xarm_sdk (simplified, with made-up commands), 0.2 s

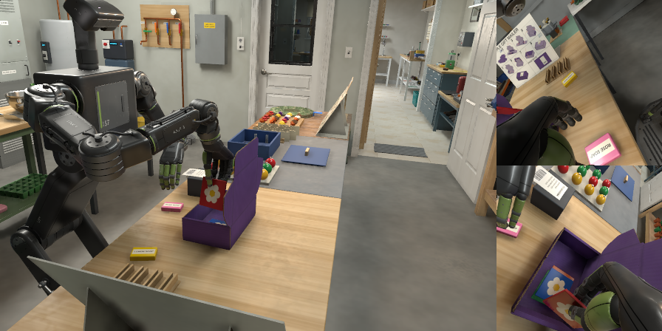R 469 -69 183, 3 -33 -94, 19 93 -32, 0, tips 16 39 124, 21 54 126, 4 54 125, -12 52 121, -27 50 109. L 256 57 107, 0 0 -100, -19 98 0, 68, tips 15 -5 125, 21 -88 126, 4 -88 125, -12 -89 121, -27 -89 109. Base. Camera 853 -1035 617, -26 90 -34, 96 28 3
right.set_servo_cartesian([468.9, -69.1, 183.1, -161.6, 5.0, 170.0])
right.set_gripper_position(0)
right.move_thumb(15.9, 38.9, 124.1)
right.move_index(20.7, 54.2, 126.0)
right.move_middle(4.0, 53.6, 124.8)
right.move_ring(-12.4, 52.3, 121.5)
right.move_little(-27.4, 50.3, 109.3)
left.set_servo_cartesian([256.3, 56.9, 107.2, 180.0, 0.1, -169.2])
left.set_gripper_position(604)
left.move_thumb(14.7, -5.1, 124.6)
left.move_index(21.0, -88.4, 125.8)
left.move_middle(4.2, -88.2, 125.4)
left.move_ring(-12.4, -89.0, 121.3)
left.move_little(-26.8, -88.8, 109.3)
base.move(0.0, 0.0, 0.0)

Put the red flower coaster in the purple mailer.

right.set_servo_cartesian([473.0, -34.8, 161.8, -157.5, 4.4, 176.0])
right.move_thumb(17.2, 55.8, 117.6)
right.move_index(19.9, 42.2, 121.1)
right.move_middle(4.4, 50.1, 122.8)
right.move_ring(-12.0, 50.9, 120.5)
right.move_little(-27.9, 50.3, 108.9)
left.set_servo_cartesian([256.1, 57.4, 107.1, 180.0, 0.1, -169.2])
left.set_gripper_position(605)
left.move_thumb(14.8, -4.5, 124.6)
left.move_index(21.0, -88.6, 125.8)
left.move_middle(4.2, -88.4, 125.5)
left.move_ring(-12.4, -89.2, 121.3)
left.move_little(-27.4, -91.2, 108.4)
base.move(-0.1, 0.0, 0.0)
